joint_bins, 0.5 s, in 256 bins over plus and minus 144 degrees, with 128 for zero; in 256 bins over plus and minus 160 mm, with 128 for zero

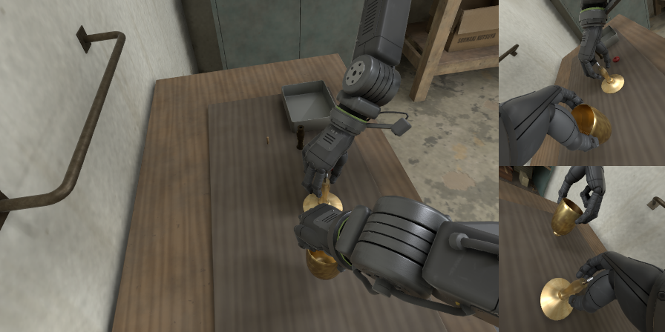R joints 98 15 -121 92 -122 32 -117, 550 48 826, 2 4 -100, 78 63 4, 30, tips 12 18 104, 20 61 106, 6 60 105, -8 33 55, -18 33 50. L joints 96 52 -110 90 113 -41 -32, 566 202 872, 0 -1 -100, -53 85 -1, 48, tips 12 -7 104, 20 -67 105, 5 -68 105, -8 -36 47, -19 -35 43. Torso joints 650. Camera 625 433 1316, 11 -66 -74, -99 -5 -10

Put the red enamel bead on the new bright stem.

137 134 127 136 137 130 122 118 128 126 128 128 130 128 128 130 128 128 128 128 128 128 128 128 128 128 128 128 128 128 106 127 127 128 128 129 128 129 129 128 128 128 128 128 128 128 129
